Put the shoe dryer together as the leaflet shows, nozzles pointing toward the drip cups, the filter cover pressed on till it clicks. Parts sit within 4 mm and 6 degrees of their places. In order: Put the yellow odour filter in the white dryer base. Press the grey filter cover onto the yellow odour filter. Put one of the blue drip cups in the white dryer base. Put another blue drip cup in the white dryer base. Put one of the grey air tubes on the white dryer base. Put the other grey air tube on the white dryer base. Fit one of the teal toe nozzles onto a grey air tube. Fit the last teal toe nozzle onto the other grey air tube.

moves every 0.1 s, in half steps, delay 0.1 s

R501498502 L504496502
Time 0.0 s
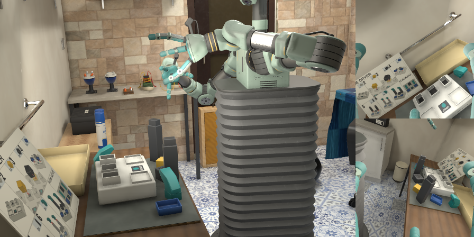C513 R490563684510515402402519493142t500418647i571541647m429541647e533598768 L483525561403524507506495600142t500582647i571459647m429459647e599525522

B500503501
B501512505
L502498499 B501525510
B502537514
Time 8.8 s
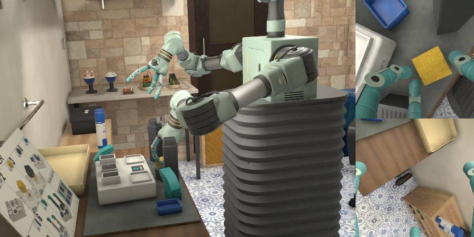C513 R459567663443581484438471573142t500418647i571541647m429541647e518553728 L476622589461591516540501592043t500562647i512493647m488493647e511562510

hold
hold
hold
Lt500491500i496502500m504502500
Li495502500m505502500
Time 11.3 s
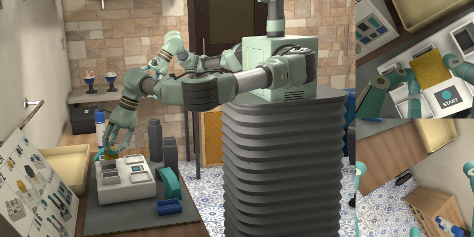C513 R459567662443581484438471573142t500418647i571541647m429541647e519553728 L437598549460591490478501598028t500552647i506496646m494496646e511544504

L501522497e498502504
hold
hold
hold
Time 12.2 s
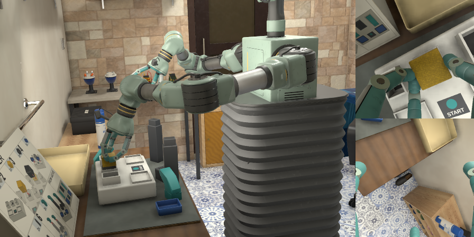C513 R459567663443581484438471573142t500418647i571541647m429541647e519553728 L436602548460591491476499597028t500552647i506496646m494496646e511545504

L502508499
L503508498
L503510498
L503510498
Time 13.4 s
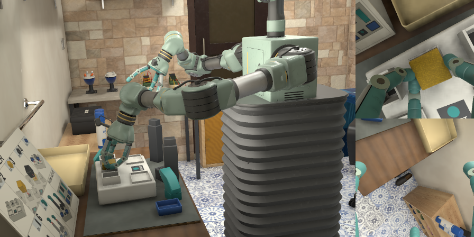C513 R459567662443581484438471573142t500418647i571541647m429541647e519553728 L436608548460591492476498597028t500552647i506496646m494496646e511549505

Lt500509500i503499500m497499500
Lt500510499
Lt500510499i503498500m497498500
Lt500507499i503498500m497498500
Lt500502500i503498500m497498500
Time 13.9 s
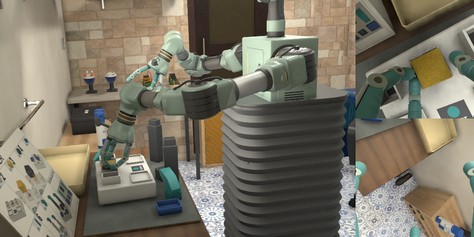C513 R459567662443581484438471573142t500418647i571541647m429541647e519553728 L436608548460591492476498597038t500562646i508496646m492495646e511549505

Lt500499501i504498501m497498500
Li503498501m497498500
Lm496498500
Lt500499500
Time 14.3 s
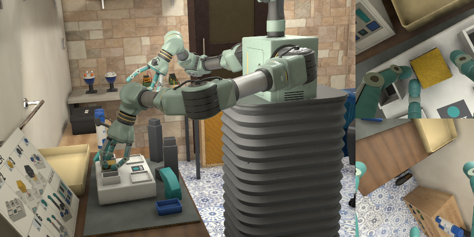C513 R459567663443581484438471573142t500418647i571541647m429541647e519553728 L436608548460591492476498597044t500563647i512493647m489493646e511549505

Lm496498500
Lm496498501
hold
Lm499499501
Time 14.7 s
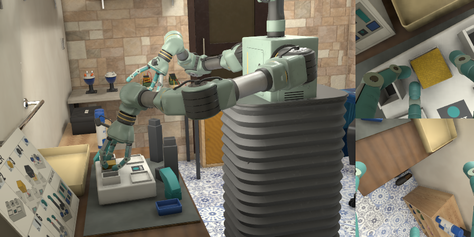C513 R459567662443581484438471573142t500418647i571541647m429541647e519553728 L436608548460591492476498597048t500562647i513493647m484491646e511549505

Rt500506500i495497500m505497500
Rt500509500i487492503m513492503
Ri471483506m529483506
Ri471484504m529484504
Ri471484500m529484500
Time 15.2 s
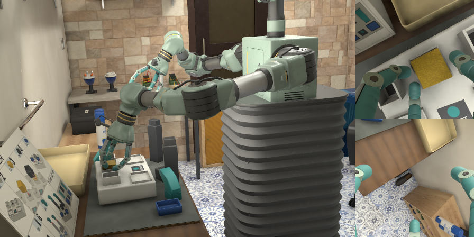C513 R459567662443581484438471573111t500427647i551529651m449529651e519553728 L436608548460591492476498597048t500562647i513493647m483490647e511549505

Ri472484496m527484496
Ri476486496m524486496
Ri482490496m518489496
hold
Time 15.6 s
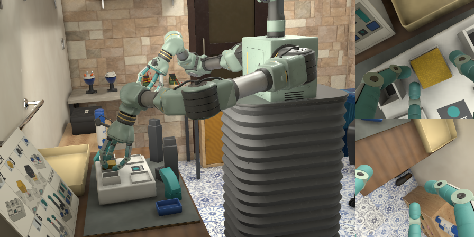C513 R459567662443581484438471573062t500427647i519511649m481511649e519553728 L436608548460591492476498597048t500562647i513493647m483490647e511549505

hold
hold
R509502470499500498500 L513474491501498502500
R514506439i500499500 L531450481503496505500
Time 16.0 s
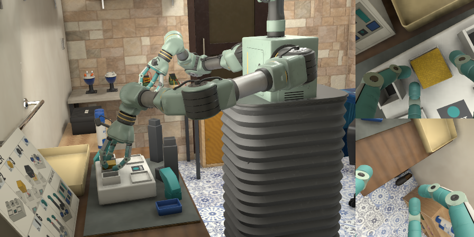C513 R459567662443581484438471573051t500427647i512507647m488507647e519553728 L436608548460591492476498597048t500562647i513493647m483490647e511549505

R516512402495502496500e433492444 L555426463507492510500
R513514377492502496500e421474430 L575418446509488513500
R515518362490502492500e415462418 L590410436513486515500
R521520357490502492500e415466408 L595410433517486518500
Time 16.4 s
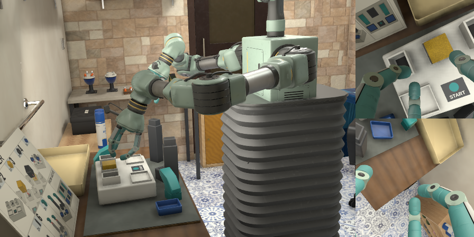C513 R461570644445582482438475575051t500427647i512507647m488507647e508551719 L446595541454589493471492595048t500562647i513493647m484490647e517544494

R531522360489502491500e422468403 L596412435517486518500
R540524364487502492500e431460395 L591414438518486516500
R550526367489504491500e435464394 L583424444516488513500
R553526369489504491500e442470382 L571434452514490510500
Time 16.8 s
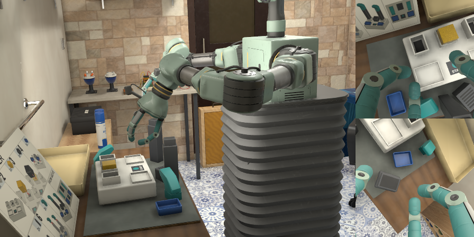C513 R466575621449583478438483577051t500427647i512507647m488507647e493544701 L461581531446584498465480592048t500562647i513493647m484490647e534539476

R551528369489504491500e449478372 L555450463510494508500
R542534370490504490500e459484373 L540462473
R534550375490502490500e471494379 L523476487504498502500e521494485
R527570387490502490500e481508394 Le507498495
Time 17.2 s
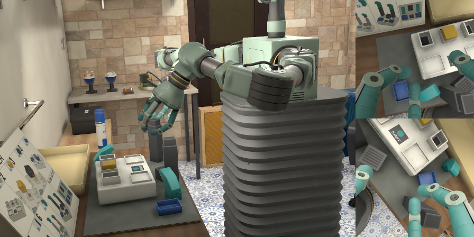C513 R476581593454585474440492580051t500427647i512507647m488507647e483538678 L472570522441581502463471588048t500562647i513493647m484490647e548537467

R520602416492502491500e492542421
R512614443493502493500e498554448
R505614472e503562476
R503604491e506564491 L502498503
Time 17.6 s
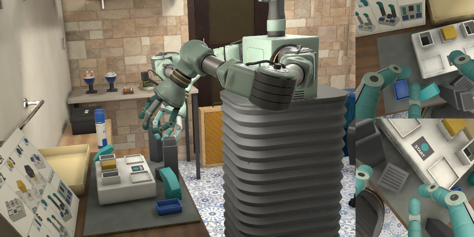C513 R479600577458586471441499581051t500427647i512507647m488507647e481542661 L473570522441581502462470588048t500562647i513493647m484490647e549536467

R500580500
R501558502e506538501
R499532503e503516501
Re501506502
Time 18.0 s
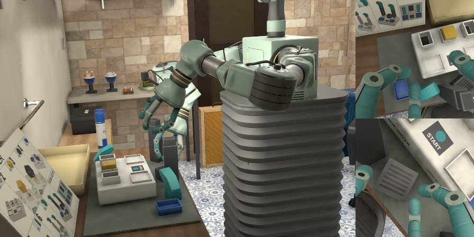C513 R479615576458586470441499581051t500427647i512507647m488507647e482552660 L473570522441581502462470588048t500562647i513493647m484490647e549536467

hold
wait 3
R502496503 L502496503
R501496504 L502496506
hold
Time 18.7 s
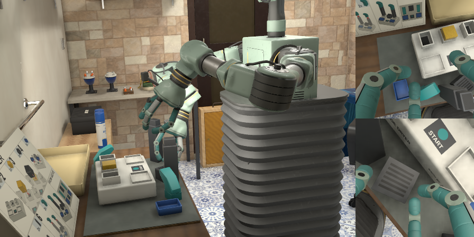C513 R479616576458586470441499581051t500427647i512507647m488507647e482553660 L473570522441581502462470588048t500562647i513493647m484490647e549536466

R502498503
R502498503
hold
hold
R497514499499502498500e501504497
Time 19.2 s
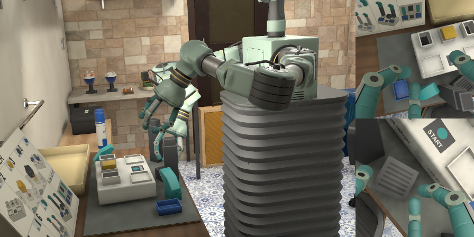C513 R479616577458586470441499581051t500427647i512507647m488507647e482553660 L473570523441581502462470588048t500562647i513493647m484490647e549536467

R492530496e500504493
R489538495e500504490
R492532496e500504490
R497518499e501504494
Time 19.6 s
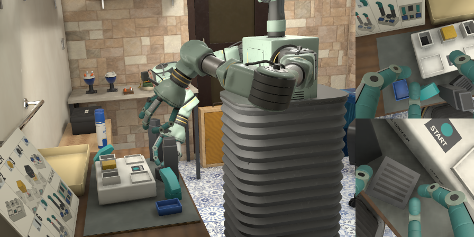C513 R477621576459586470442500581051t500427647i512507647m488507647e482553659 L473570523441581502462470588048t500562647i513493647m484490647e549536467

R501506502498500501500e501504497
hold
hold
hold
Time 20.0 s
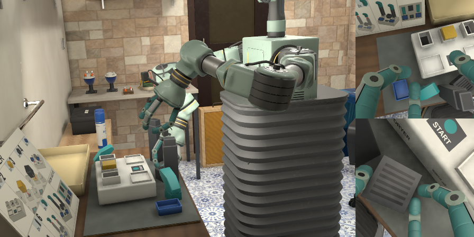C513 R477623576458586470442500581051t500427647i512507647m488507647e482553658 L473570523441581502462470588048t500562647i513493647m484490647e549536467

Rt500509500i496498500m504498500
Rt500515500i495498500
R501498502t500514500i495498500m504498500
Rt500506500i500499499m505496499
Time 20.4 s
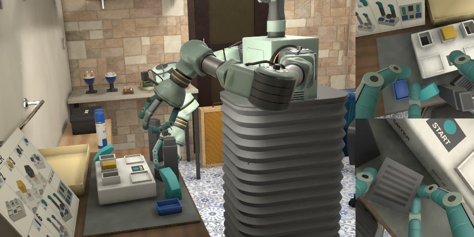C513 R477623576458586470442500581043t500434647i510506647m490506647e482553658 L473570523441581502462470588048t500562647i513493647m484490647e549536467

Rm505495499
R501494502t500507500i497496498m502496498
R501472502t500525499i478487486m518487486
R503444501t500541494i464479468m532478468
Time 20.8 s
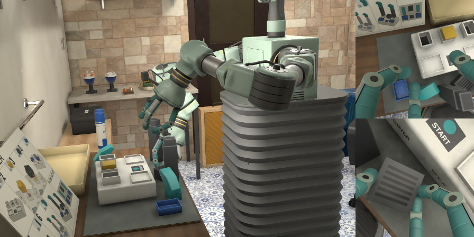C513 R476622576458586470442500581041t500437646i510507647m492507648e482553658 L473570523441581502462470588048t500562647i513493647m484490647e549536467

R503408501500502500500t500552488i460474454m539473453
R501380502i463474456
R496362501500508500500i464474457
R484362499500516500500m538473455
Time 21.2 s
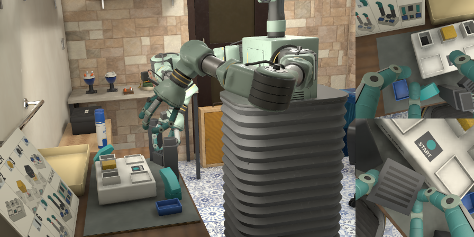C513 R476605575458586470442500582036t500439646i504507645m495507646e481543658 L473570523441581502462470588048t500562647i513493647m484490647e549536467

R453384488500522500500i464473457
R418416476500526500500
R390462466500528500500
R378502463500530500500
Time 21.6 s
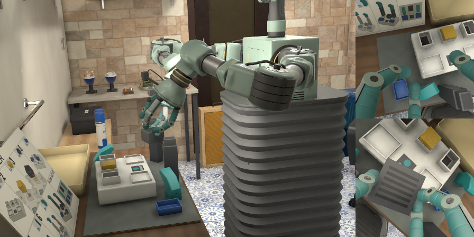C513 R466586572454586477455500589036t500439646i504507645m495507646e481527656 L473570523441581502462470588048t500562647i513493647m484490647e549536467

R376528464500528500500
R380540466498526501500
R396542472499522503500
R417542477499516503500i465473458m537472455
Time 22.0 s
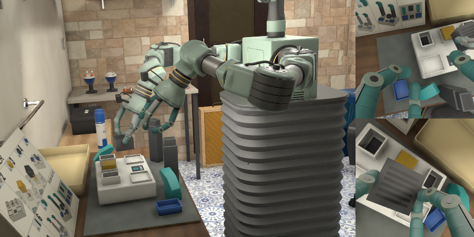C513 R443591565452586485471501596036t500439646i504507645m495507646e481531645 L473570523441581502462470588048t500562647i513493647m484490647e549536467

R447540486499510503500
R471538493
R490524500
R498510501
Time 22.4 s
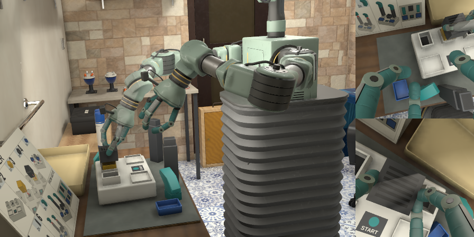C513 R433597562450586488477500597036t500439646i504507645m495507646e482537637 L473570523441581502462470588048t500562647i513493647m484490647e549536467

hold
Rt500550488i465472459
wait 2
R504500499500504500500
R505502497500506500500i466472459m536472456
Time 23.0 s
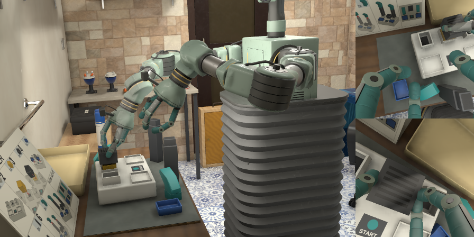C513 R432599562450586488477500597036t500439646i505507645m495507646e482538636 L473570523441581502462470588048t500562647i513493647m484490647e549536467

R505504494502506499500
R503506498
R503508501
R502510503i466472460
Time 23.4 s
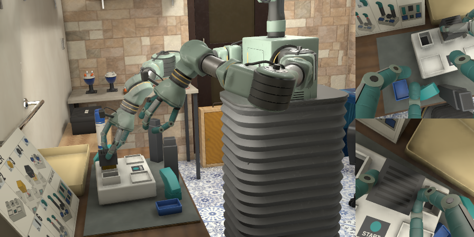C513 R433600561450586490480500598036t500439646i505506645m495507646e483539634 L473570523441581502462470588048t500562647i513493647m484490647e549536467

R502510503
R502512503
R502510503
R502510503
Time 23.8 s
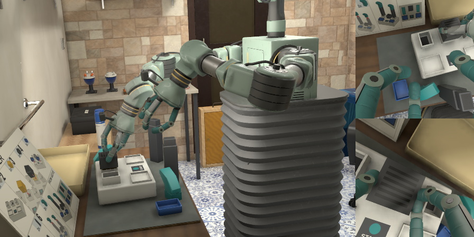C513 R433603561450586490480500598036t500439646i505506645m495507646e483540634 L473570523441581502462470588048t500562647i513493647m484490647e549536467

R501510502i467472461m535472457
R502510503
R504510502
R504510502
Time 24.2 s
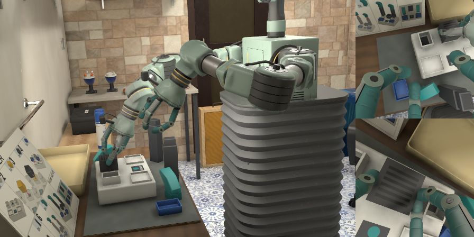C513 R433605561450586490480500598036t500439646i505506645m495507646e483542633 L473570523441581502462470588048t500562647i513493647m484490647e549536467

R503510501
R501510502
R502508503t500550488i467472462
R502504503
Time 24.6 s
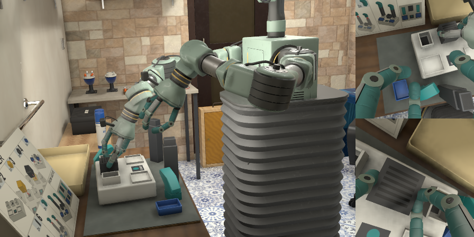C513 R433608561450586490480500598036t500439646i505506645m495507646e483544633 L473570523441581502462470588048t500562647i513493647m484490647e549536467

R502500503
hold
Ri468472463m534471458
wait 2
R501506502
R501512502
R502516503
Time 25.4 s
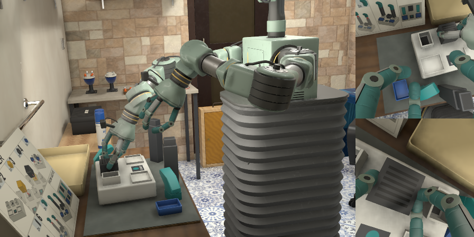C513 R433609561450586490480500598036t500439646i505506645m495507646e483544633 L473570523441581502462470588048t500562647i513493647m484490647e549536467

R502520503i468472464m534471459
R501522502
R501524502
Rt500551488i462475455m537475455
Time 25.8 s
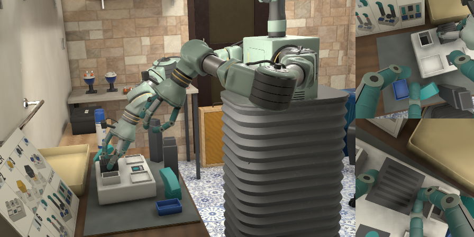C513 R433609561449585490480500598035t500438646i505506645m496506645e483545633 L473570523441581502462470588048t500562647i513493647m484490647e549536467

R501522502501500497500
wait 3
R501516502t500544492i466477464m532477465
R501508502t500537496i471480473m527479474
R501502502t500530498i476483480m522482481
R499500503t500527499i479484484m519484484
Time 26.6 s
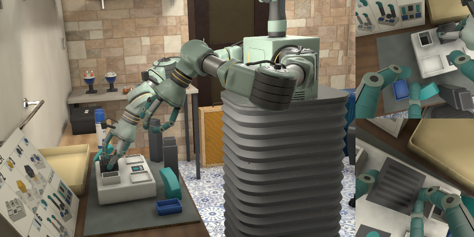C513 R433609561449586489480501598036t500439646i506507646m496507645e483545633 L473570523441581502462470588048t500562647i513493647m484490647e549536467

R501498502t500524499i481486486m517485486
R501498502t500523500i483487488m515487488
R501496502t500522500i484488489m514487489
Rt500521500i485488490m514488490
Rt500520500i486488490m513488490
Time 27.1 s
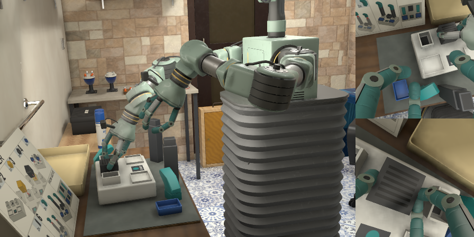C513 R433609561450586490480500598037t500438646i506507646m495507646e483544633 L473570523441581502462470588048t500562647i513493647m484490647e549536467

Rt500519500m513488491
Ri487489491m512489491
Rt500513500i490491493m508491493
Rt500492499i503502500m495498500
Rt500490498
R501498502t500490498m495499500
Rt500494499i503502500m494497500
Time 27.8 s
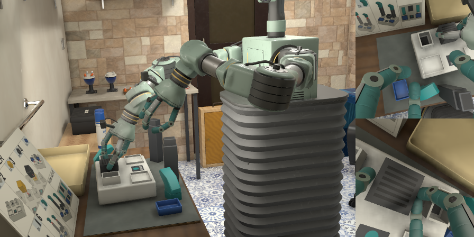C513 R433609561450586490480500598046t500430645i508508646m492508646e483544633 L473570523441581502462470588048t500562647i513493647m484490647e549536467

Rt500499501i503502500m494497500
Ri503502500m494497500
Rt500500501i503502500m494497500
Rt500498500i503502499m494497499
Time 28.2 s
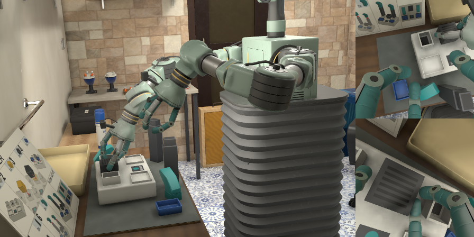C513 R433609561450586490480500598052t500427645i511510646m488508646e483544633 L473570523441581502462470588048t500562647i513493647m484490647e549536467

Ri503502499m495498499
Rt500497500i504502500m495498499
Ri504502501m495500500
Rt500498500m494501501
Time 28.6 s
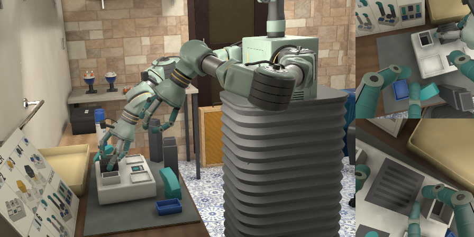C513 R433609561450586490480500598060t500424645i515513645m484508645e483544633 L473570523441581502462470588048t500562647i513493647m484490647e549536467

Rt500497500m493504503
Rm494505502
R501496504t500497499m494506502
R501496509t500498500i501499500m500502500
